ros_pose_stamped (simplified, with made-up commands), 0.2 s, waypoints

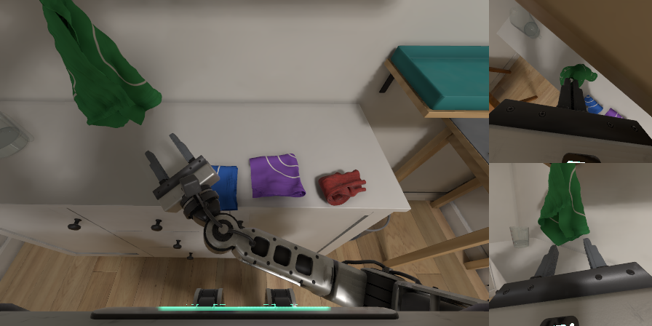R 379 166 966, 77 60 20, 55 -79 28, 49. L 451 258 1220, 30 38 -88, 48 -85 -21, 2. Base. Head 0 54. Camera 113 0 1286, 58 0 -81, 0 -100 0
right_pose: {position: {x: 0.3786, y: 0.1664, z: 0.9662}, orientation: {x: -0.563, y: -0.291, z: -0.760, w: 0.143}}
right_gripper: {position: 0.0489}
left_pose: {position: {x: 0.4506, y: 0.2581, z: 1.2199}, orientation: {x: -0.943, y: -0.221, z: -0.194, w: 0.155}}
left_gripper: {position: 0.0020}
base: {forward: 0.0000, left: 0.0000, turn_left: 0.000}
head: {pan: 0.000, tilt: 0.948}

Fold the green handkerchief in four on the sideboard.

right_pose: {position: {x: 0.3790, y: 0.1669, z: 0.9666}, orientation: {x: -0.563, y: -0.292, z: -0.760, w: 0.143}}
left_pose: {position: {x: 0.4506, y: 0.2582, z: 1.2201}, orientation: {x: -0.943, y: -0.222, z: -0.195, w: 0.155}}
left_gripper: {position: 0.0005}
base: {forward: 0.0007, left: 0.0000, turn_left: 0.000}
head: {pan: 0.011, tilt: 0.937}
